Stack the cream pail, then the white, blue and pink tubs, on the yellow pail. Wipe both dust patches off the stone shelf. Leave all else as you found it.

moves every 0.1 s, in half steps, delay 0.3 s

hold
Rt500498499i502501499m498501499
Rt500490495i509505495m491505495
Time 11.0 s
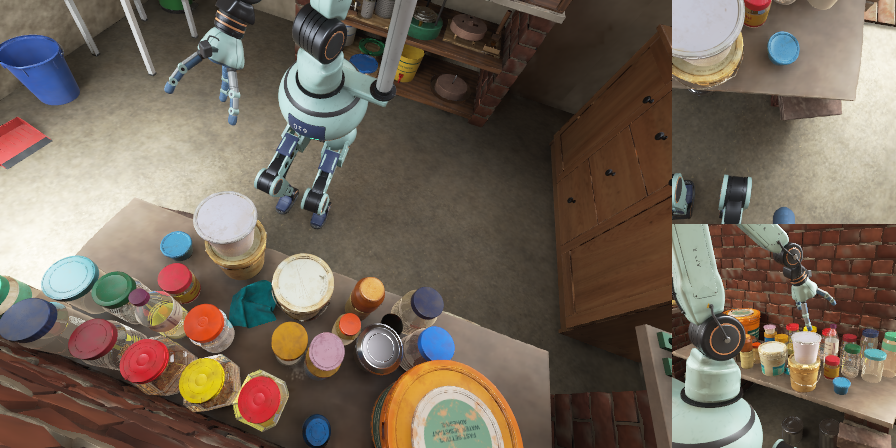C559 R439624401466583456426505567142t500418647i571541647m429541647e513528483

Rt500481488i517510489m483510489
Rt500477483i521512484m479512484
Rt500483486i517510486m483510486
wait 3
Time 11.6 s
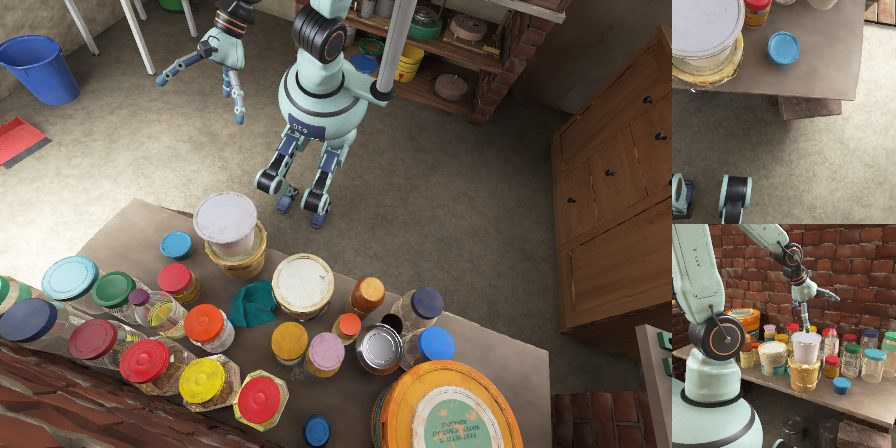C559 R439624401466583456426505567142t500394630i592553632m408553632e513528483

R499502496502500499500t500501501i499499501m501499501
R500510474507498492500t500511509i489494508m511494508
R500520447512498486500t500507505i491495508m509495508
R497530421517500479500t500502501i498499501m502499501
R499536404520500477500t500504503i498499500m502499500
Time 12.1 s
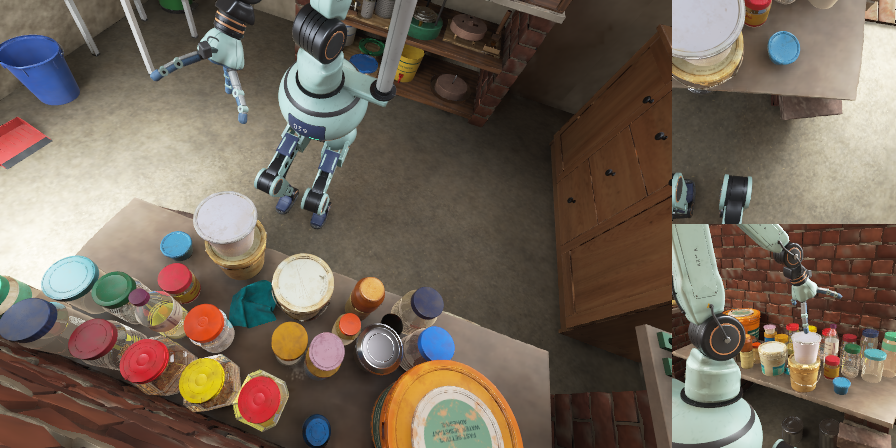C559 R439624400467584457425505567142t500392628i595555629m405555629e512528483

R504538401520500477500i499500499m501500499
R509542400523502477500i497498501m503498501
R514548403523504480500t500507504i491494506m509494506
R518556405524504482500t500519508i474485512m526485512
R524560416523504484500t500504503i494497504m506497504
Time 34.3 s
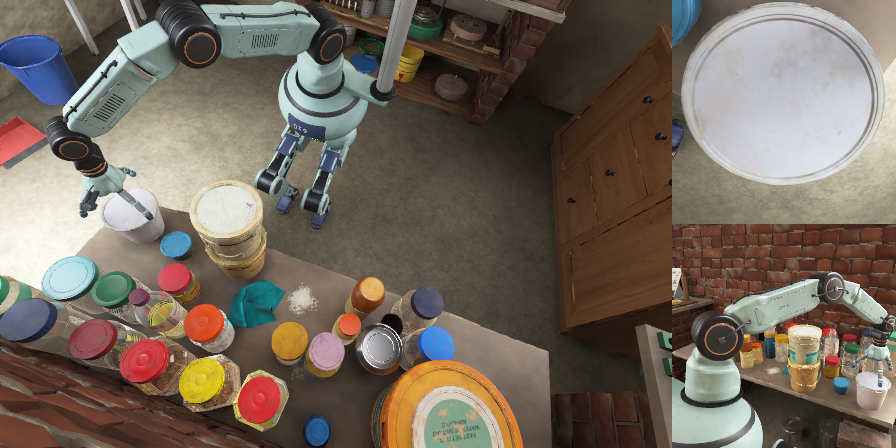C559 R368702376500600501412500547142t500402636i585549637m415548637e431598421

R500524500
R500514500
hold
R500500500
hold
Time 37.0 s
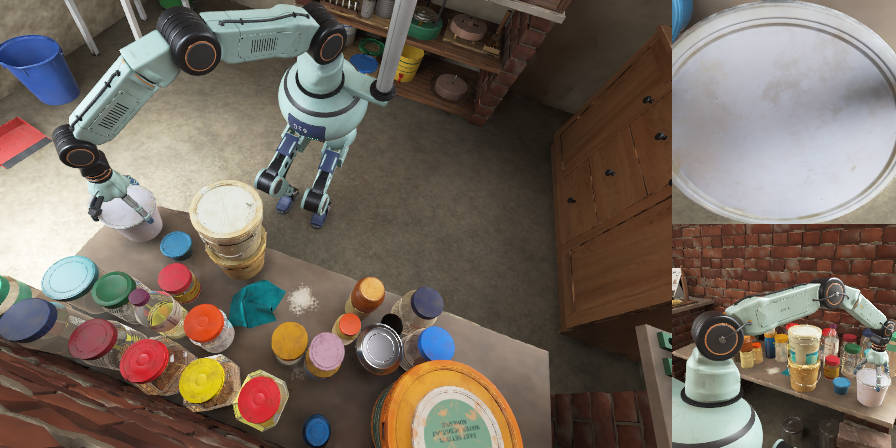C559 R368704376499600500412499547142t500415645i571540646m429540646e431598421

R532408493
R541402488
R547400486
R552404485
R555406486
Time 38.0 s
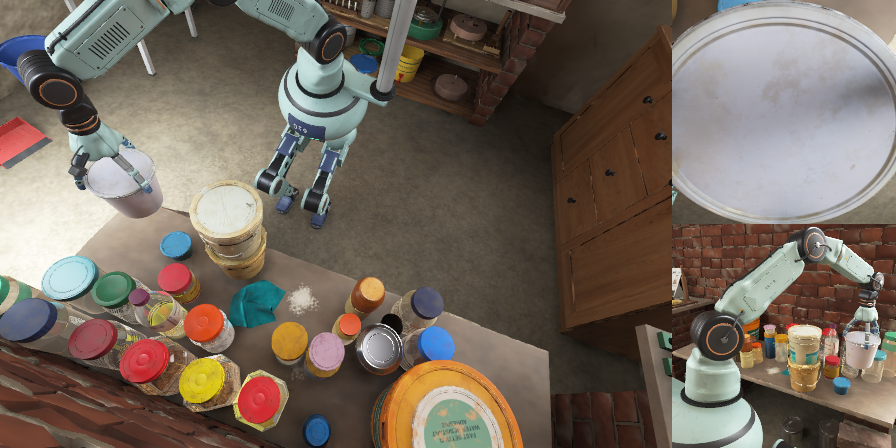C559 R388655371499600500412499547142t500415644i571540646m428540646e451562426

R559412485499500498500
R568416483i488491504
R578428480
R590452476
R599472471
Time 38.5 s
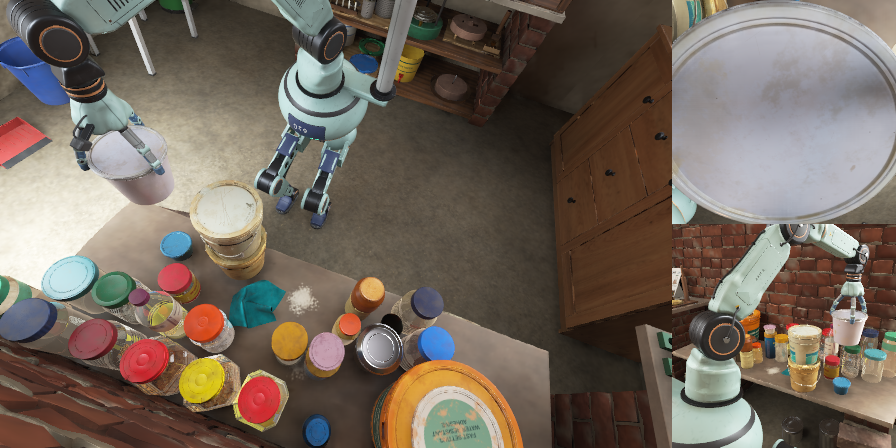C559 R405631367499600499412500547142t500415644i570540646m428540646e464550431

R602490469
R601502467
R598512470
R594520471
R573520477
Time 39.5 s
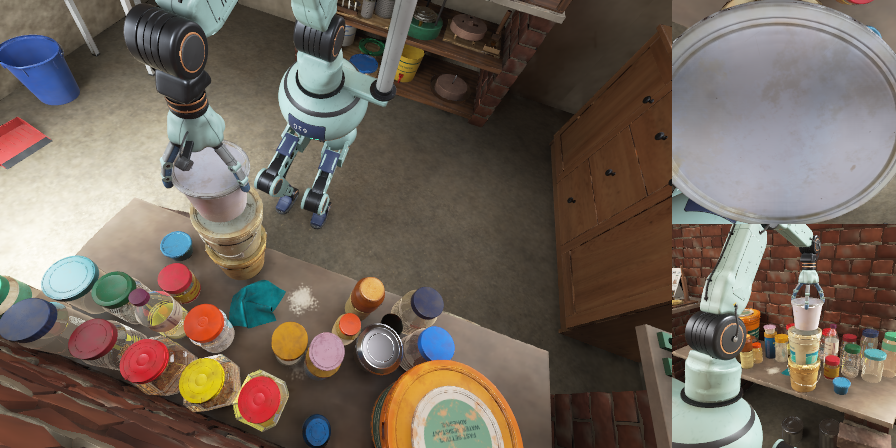C559 R450626354499600499412500547142t500415644i571540646m428540646e481542432

hold
R497510500
R497520500
R499522498
R500516500
hold
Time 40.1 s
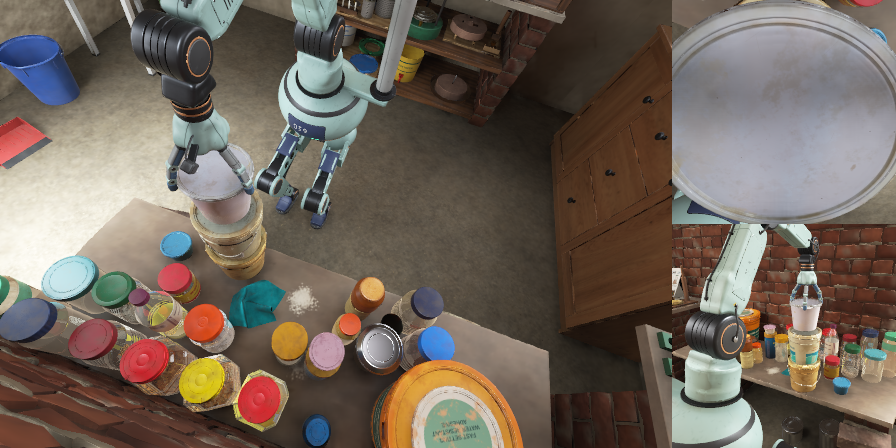C559 R451628353500600499412500547142t500416645i571540646m428540646e481543432

R500502500t499515504i489490504
hold
hold
Rt499511504i491493504m509492504
R500498500t500503502i497498502m503497502
Rt500499500i501501500m499500500
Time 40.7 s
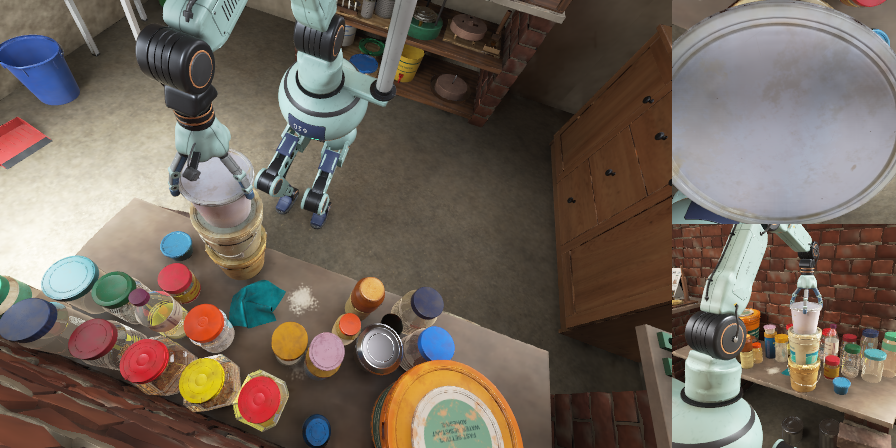C559 R451631353500600499412500547142t500415644i572540646m427540646e481543431

Rt500497499i502501499m498501499
Rt500496498i504502498m496502498
Rt500486490i513508490m487508490
Rt500488491m489508490
R500490500t500493495i507505494m493505494
R500476500t500499500i502502498m498502498
R500464500t500502501
R500458500
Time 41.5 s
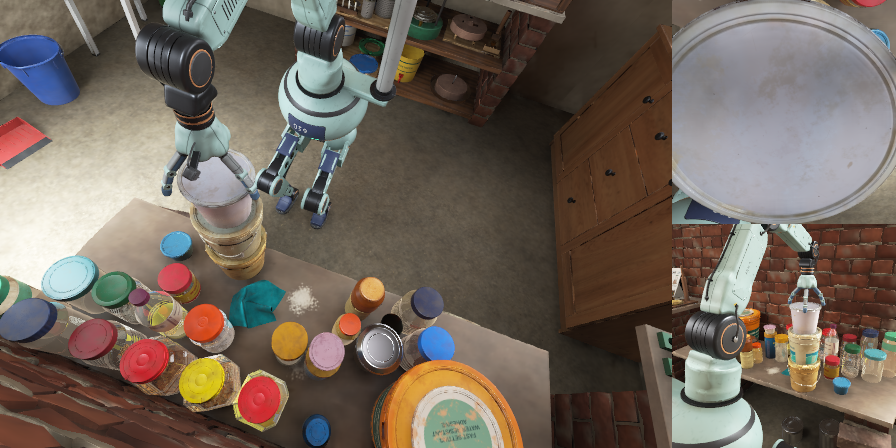C559 R451631353500600499412500547142t500401635i584548637m416548637e481543431

R500472500
R500490500
hold
R500500500
R498500501500502500500t500502502i496498503m504498503
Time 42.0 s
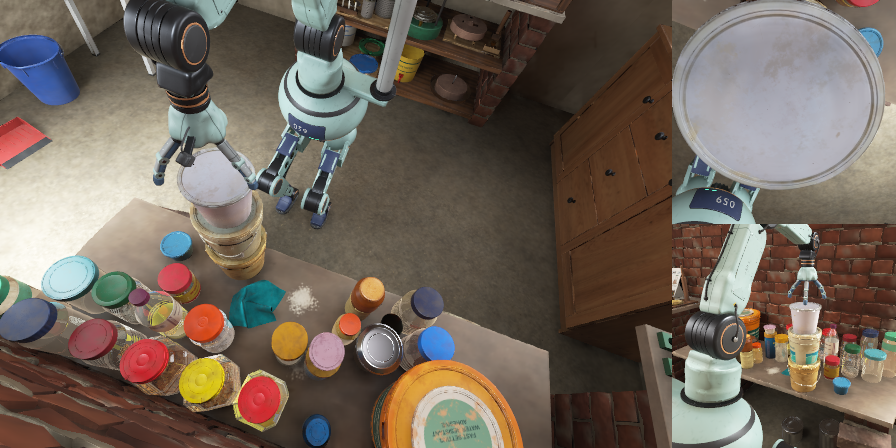C559 R451622353500600499412500547142t500403636i585548637m415549636e481542433

R485494504496504498500t500510507i489494508m511494508
R468484507490508497500t500510507i489494508m511494508
R447482513482512493500t500510507i490494507m510494507
R432486517475516491500t500509505i490494504m510494504
R422494520471520489500t500508503i490494502m510494502
R425506517471522489500t500508501i489494501m511494501
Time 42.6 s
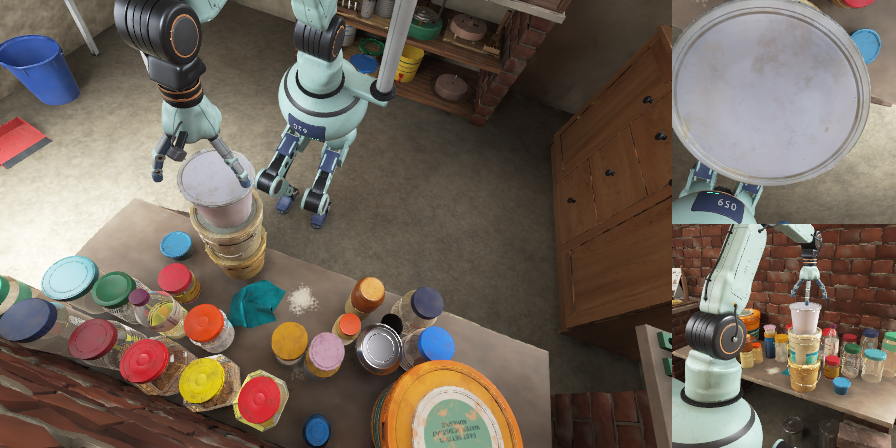C559 R446620354502600494414504551142t500412643i575543644m424544643e480541436

R423518514470522488500t500506500i490495500m511494500
R424528513472522486500t500506500i497498500m504498500
R426538512473524488500t500509500i497498500m504498500
R430550511475524487500t500509500i498499500
R435566510476526486500t500500501i495497501m506496501
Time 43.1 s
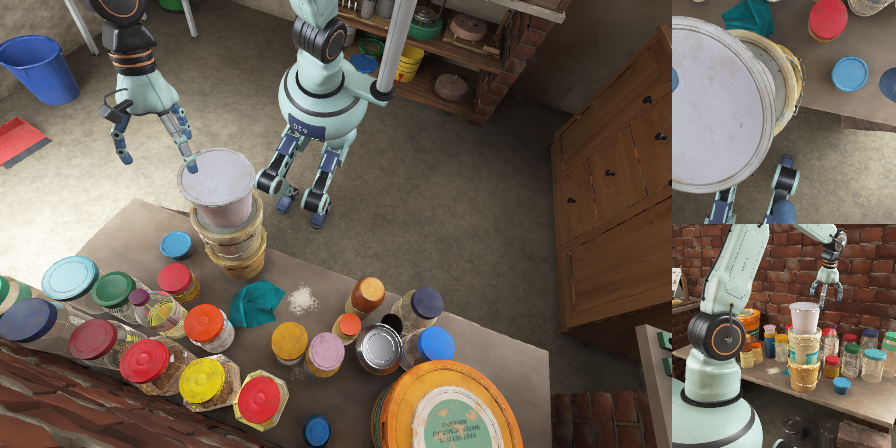C559 R427621358508595470425526561128t500424647i560535647m439535647e476539441

R438578508476526486500t500497500i499500500m501499500
R448590508479526486500t500500499m501500500
R458598507485526487500t500507500i493496500m507496500
R468606507487526487500t500502500i500500499m501500500
R481608507490524487500t500502500m497501500
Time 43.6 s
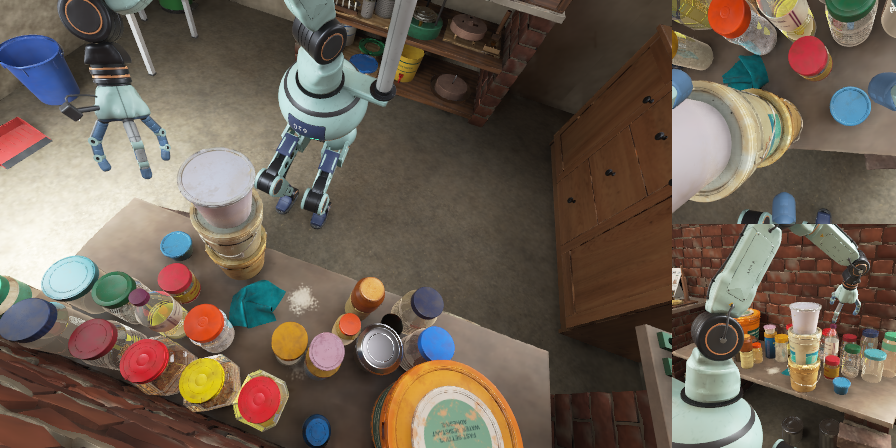C559 R409636360511584446446550567116t500430648i556532647m445532647e464544439

R492610506494522489500
R499608506497522492500
R499608506498526494500
R495610506499530493500
R492606506498530491500
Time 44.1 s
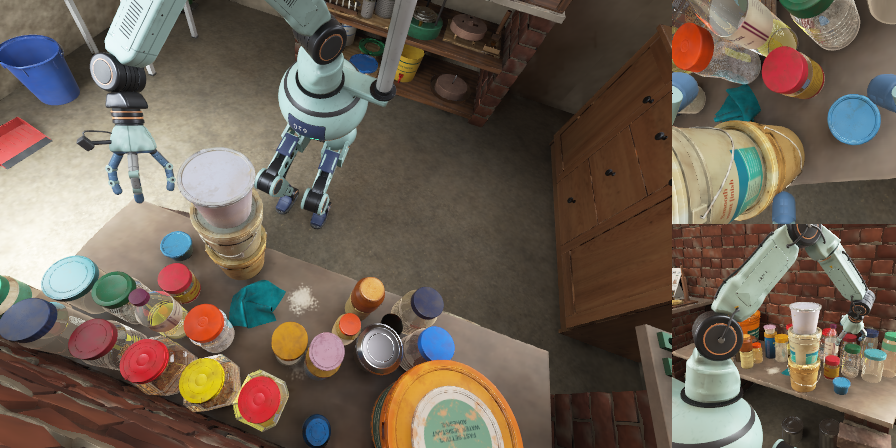C559 R401667362507576436471563572113t500435647i556532646m444532647e449559432

R495610506497530490500
R501608507495528491500
R503604508497524492500
R508588507498518491500
R508566504498512494500
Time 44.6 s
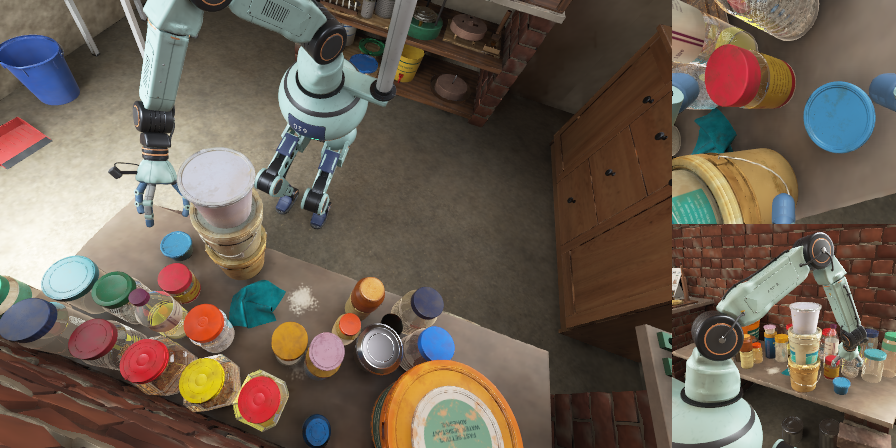C559 R400698364496575434496566575114t500435647i556533646m444532647e439577424

R504536499499506498500
hold
R500500500
hold
R500500500
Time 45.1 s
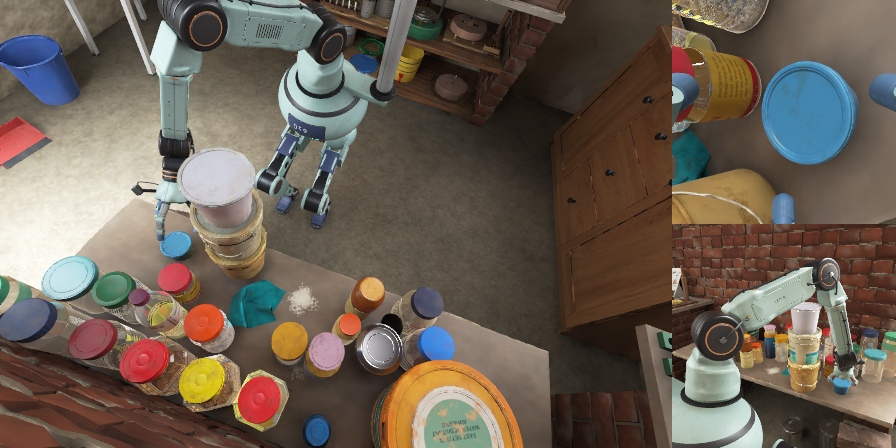C559 R401715365492574433509567574114t500435647i556533646m444532647e436588420

R501516492
R501534482
R499544476
R498542474
R497538477
R498532481500500500500
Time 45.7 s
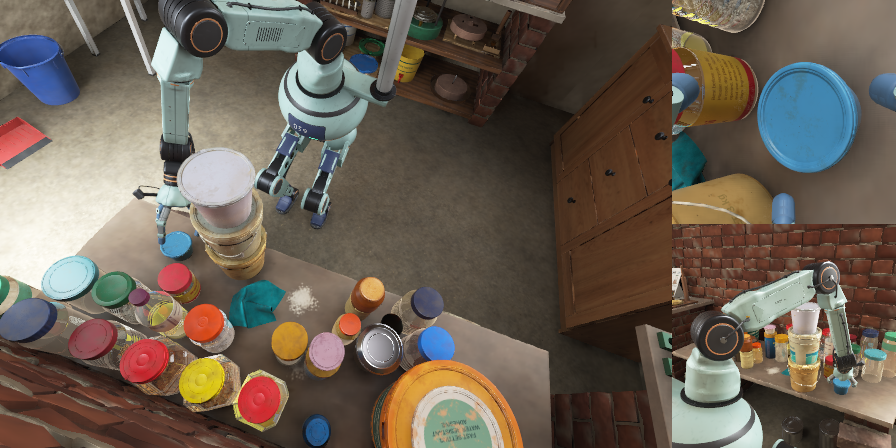C559 R401719363492574434509567574114t500435647i556533646m444532647e435592419

R499528483
R499524486
R500514490
R499504496
hold
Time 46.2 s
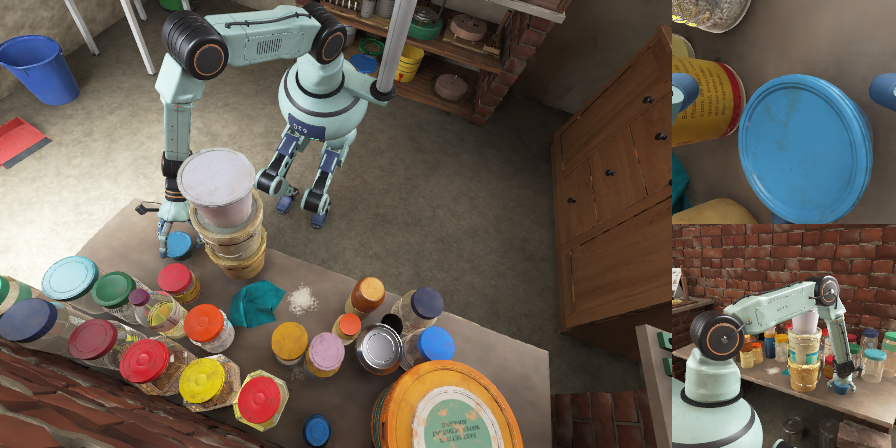C559 R401729357492574434509567574114t500435647i556533646m444532647e435602416

hold
Rt500504500i496498501m502499500
R499502498t500512500i489494501m510495500
Ri489494500
Rt500508500i491494500m509495500
R502502499t500504500i491494500m510494500
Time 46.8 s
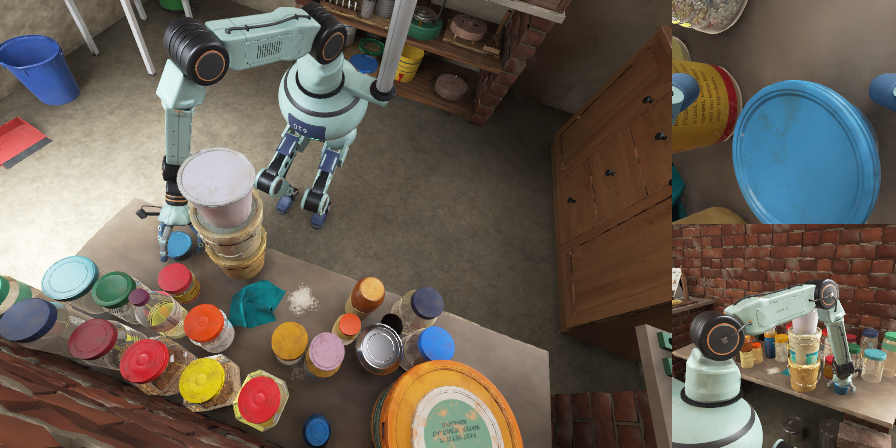C559 R401731355492574434509567574110t500437647i554532647m445532647e435604415

R500504497t500503500i490494500m510494500
Rt500505500i500501500m499500500
R499502498t500507500
Rt500511500
R500504500t500501499i495498499m506498499
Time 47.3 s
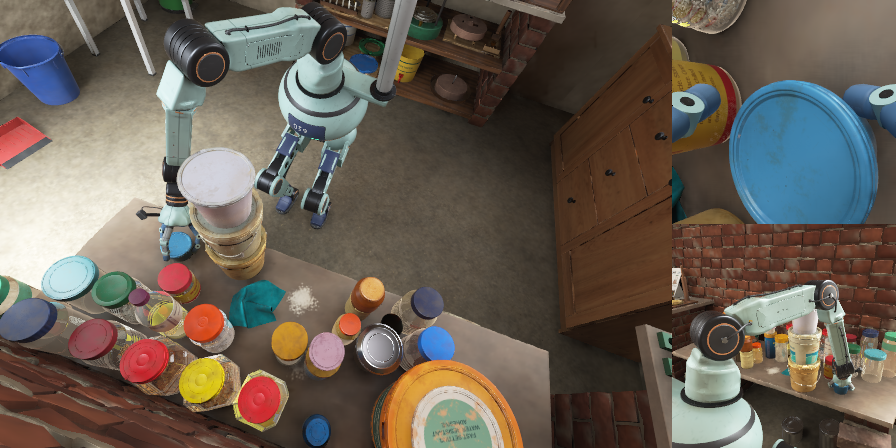C559 R401732355492574434509567574084t500448647i543523647m456524647e435605415

Rt500501499i490494499m511495499
Rt500502499i486492498m514493498
Rt500504499i487494498
hold
R500498500
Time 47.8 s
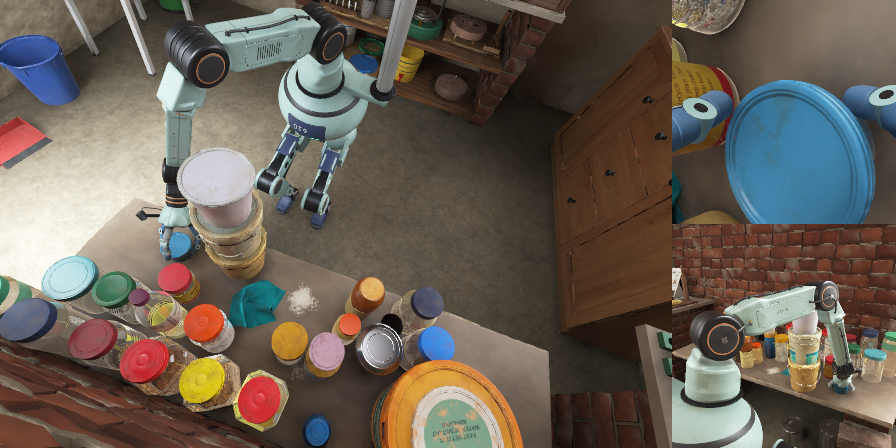C559 R401732355492574434509567574078t500456646i542522647m457523647e435606415

R500484500m512497499
R500466500
R500448500
R500436500
R499420498502498499500
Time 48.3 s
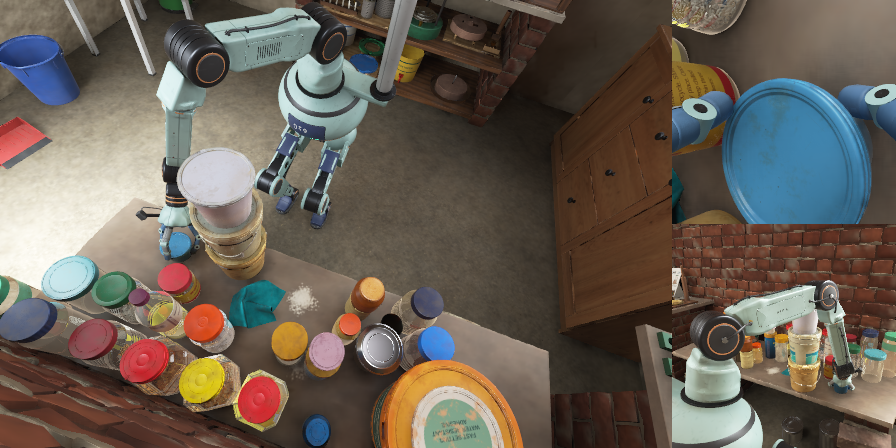C559 R401731355492574434509567574076t500456646i541521646m457522646e435604415

R500406500502494499500i488497499
R504398502500490500500
R510394503500488500500
R515394503500488500500
R516396505502488499500i488496498
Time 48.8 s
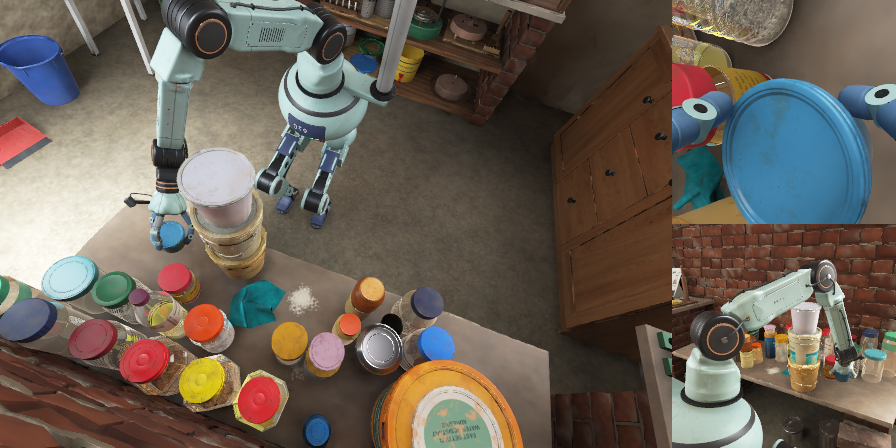C559 R401709355494575434507567574076t500457646i542521646m457522646e440583419

R516394505500488497500m513497499
R516396505499490498500
R515396503500490500500
R514396505502490499500
R512392506502490499500t500503500
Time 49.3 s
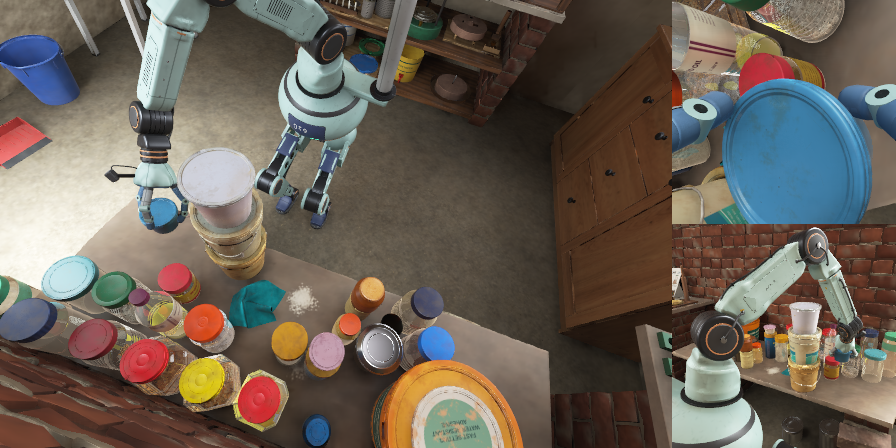C559 R405679356501574433499567574076t500457646i541521646m457522646e449562428

R509394505500490500500
R508394504500490500500
R508396504499492498500
R512396503499494498500
R516394501502492499500
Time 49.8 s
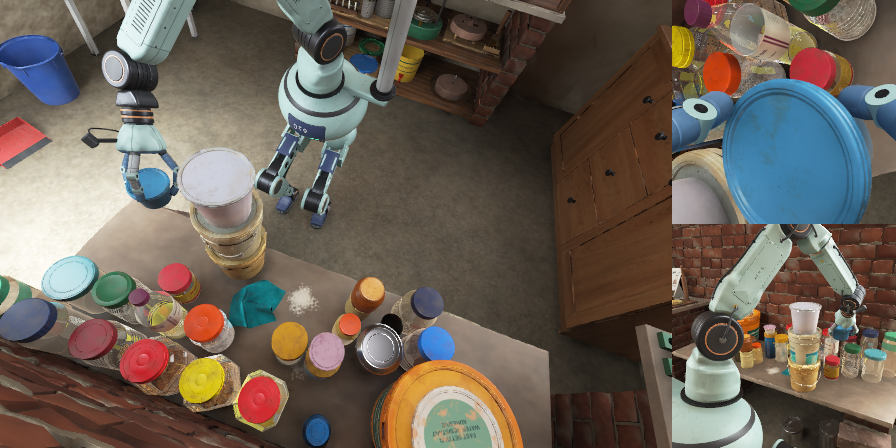C559 R408653357506575434493567574076t500457646i541521646m457522647e459549436

R526398498502492499500i488497498
R538402493500494500500
R559418488500494500500
R577438481500494500500
R590464476
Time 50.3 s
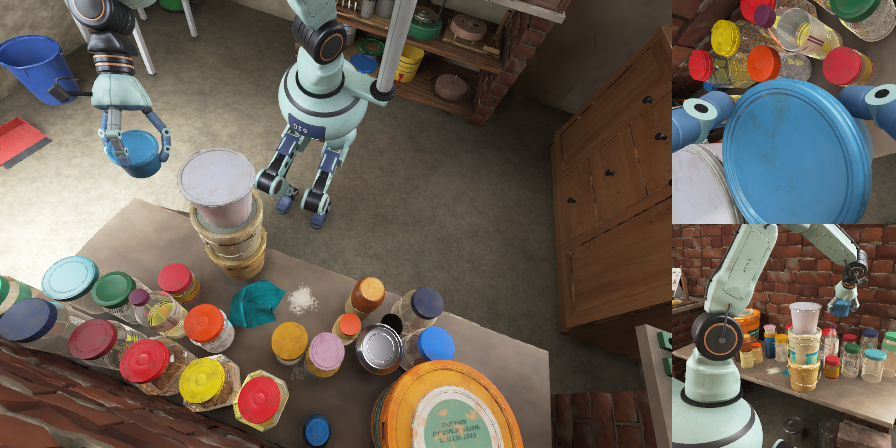C559 R412625358511575434488566574076t500457646i541521646m457522647e470540444

R600482476499498498500
R601500477
R594514478500498500500
R575520483
R556520487
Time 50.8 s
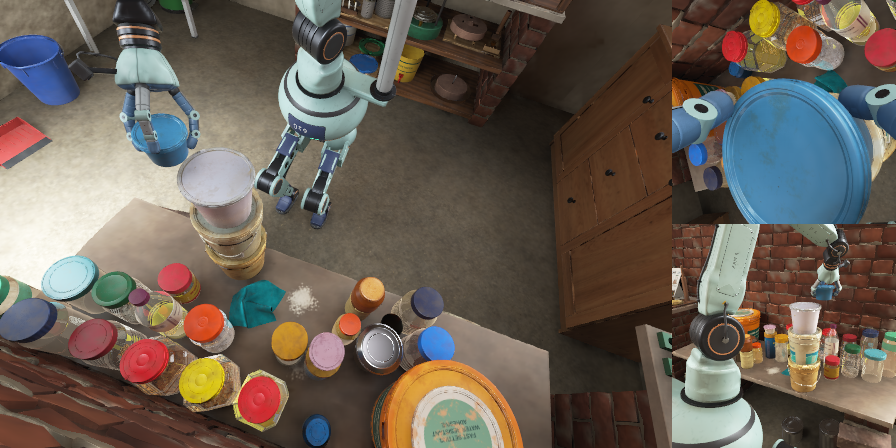C559 R434610353513574435486567573076t500457646i541521646m457522647e483533451

R528512494
hold
R500500500
hold
hold
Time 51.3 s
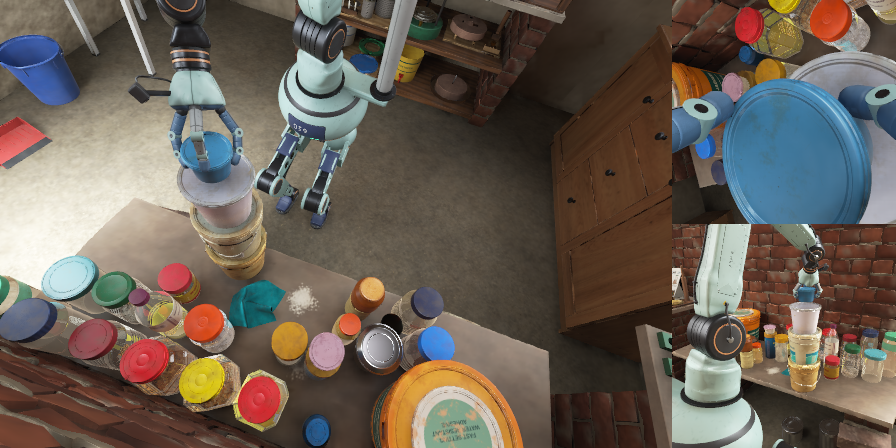C559 R452614349513574435485567573076t500457646i541521646m457522647e489531455

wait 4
Ri487497499
hold
hold
R499508506499500498500
R499516508
R499520508497500500500
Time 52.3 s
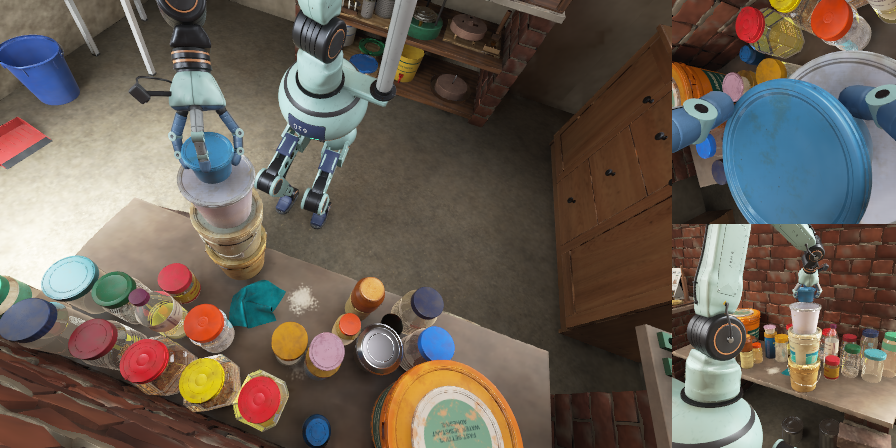C559 R452614349513574435485567573076t500457646i541522647m457522647e488531455

R501520504m513497498
R501518502
R500514500
R500508500i487497498
hold
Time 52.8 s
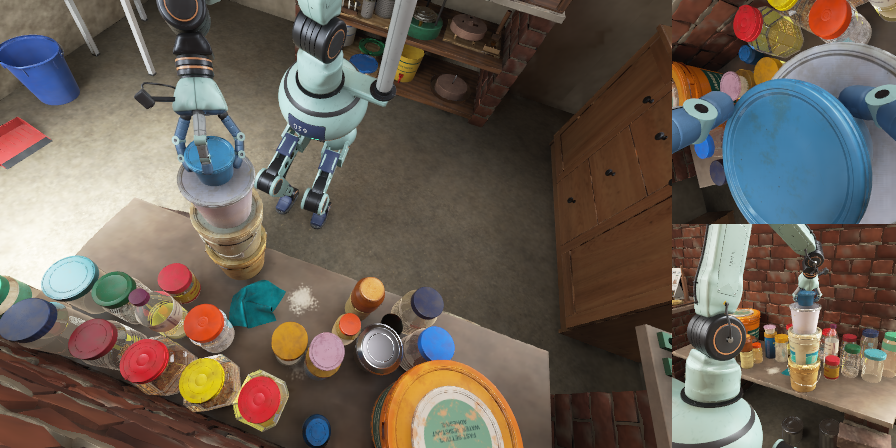C559 R452619350514573433485568572076t500457646i542522647m457522646e488532454

hold
Ri489498499m511498499
R500500500t500501500i496499500m505499500
Rt500499500i501500500m499500500
Rt500497500i502502500m498501500
Rt500495500i503503500m496503500
Rt500485500i511509500m489509500
R500498500t500481500i514510500m486511500
R499486508t500486500i510507500m492507500
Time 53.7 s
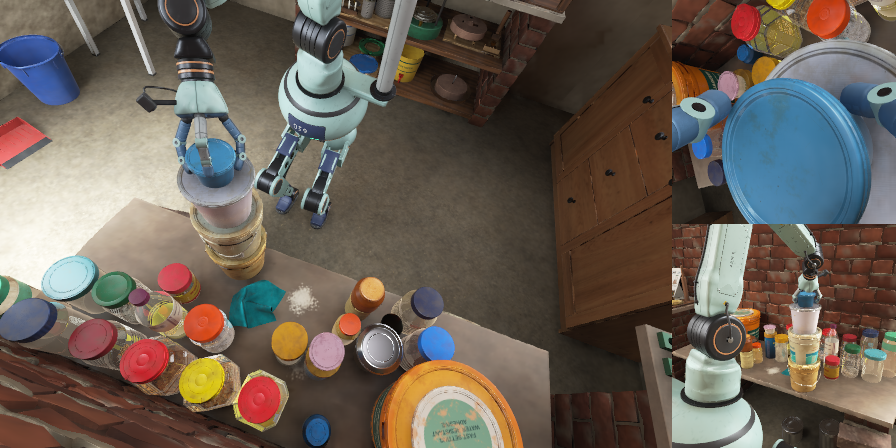C559 R451620350514573433485568572082t500453646i544523647m454523647e488532454

R497472520
R493456530
R493448536
R498448530500498500500
R503450520502494499500
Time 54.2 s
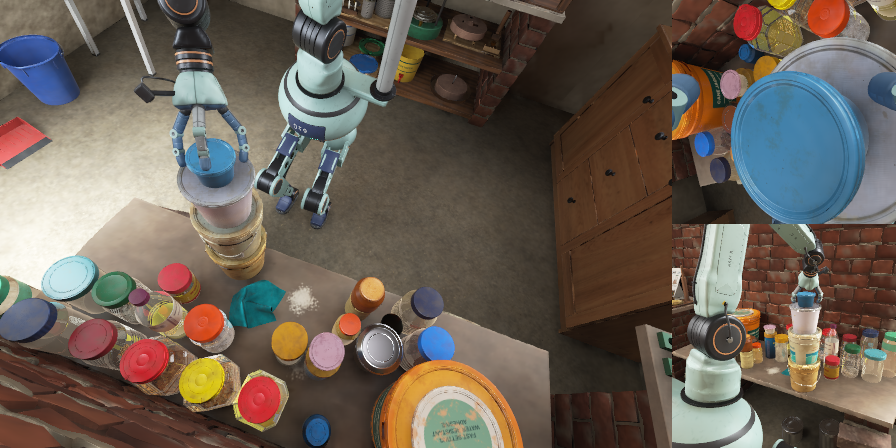C559 R451616353514573433485568572114t500435647i556532647m443533647e489531456

R521450504503488498500
R543450490505484496500
R569460475503480498500
R587476463500480497500
R595490459499482498500
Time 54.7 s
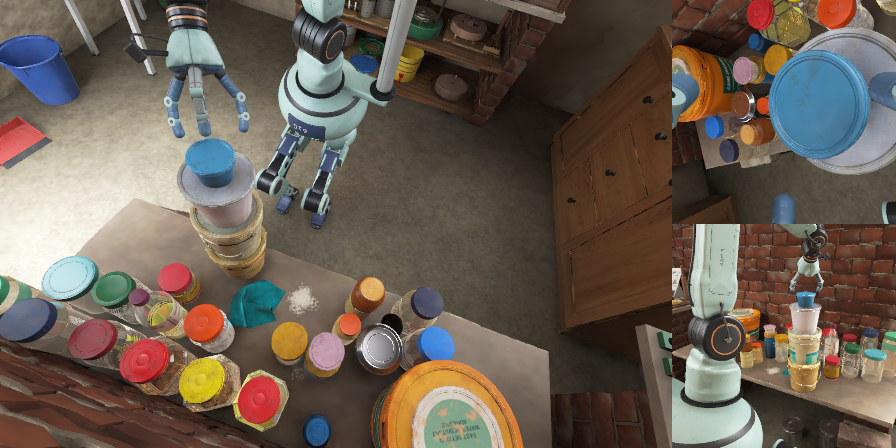C559 R453601358518574435482567572114t500435647i557532647m443533647e494529463

R598498460497482500500
R585502470496486501500
R568504477496490501500
R541504488
R515502496498498501500
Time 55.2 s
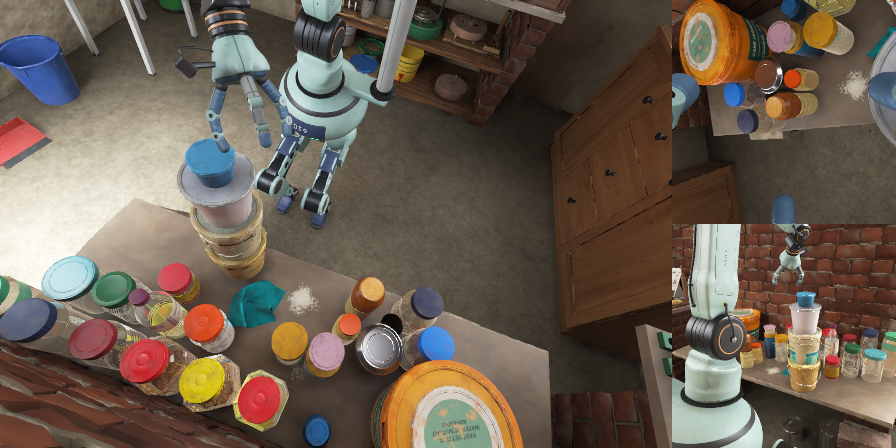C559 R480597348530574439469568567114t500435647i557532647m443533647e494529464

hold
hold
hold
B500502500
B501505500
B502509500
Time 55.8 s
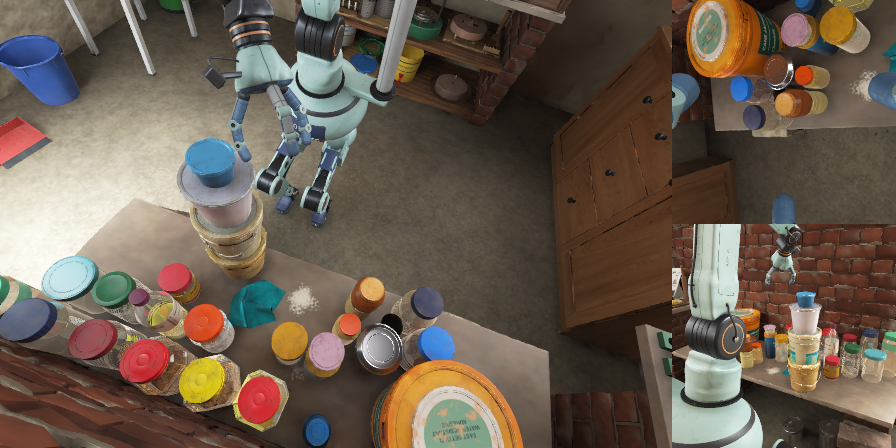C559 R485597347531573439467568565114t500435647i557532647m443533647e494529464

B503513500
B503516500
B504520500
B505524500
B506527500
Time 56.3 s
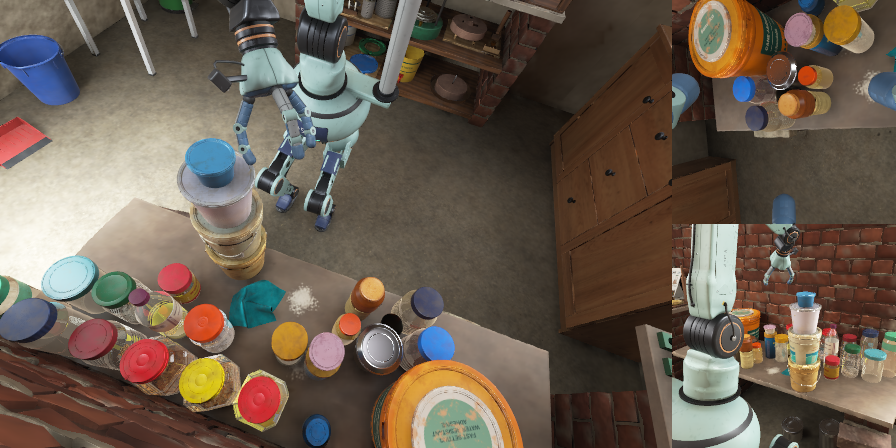C559 R489597344531573439467568565114t500435647i557532647m443533647e498529461

B506529500
B506532501
B506534501
B507536500
B508537500
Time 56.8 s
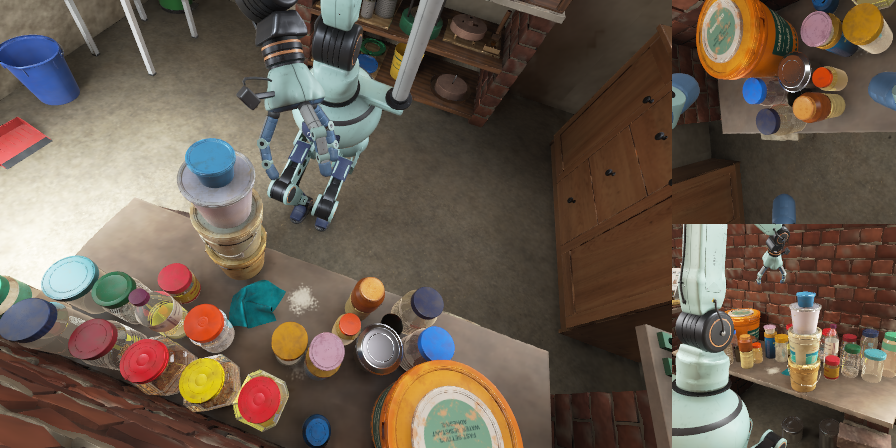C559 R501597336531573439467568565114t500435647i557532647m443533647e511529453

B508537500
B508537500
B508538500
B507538501
B507538501
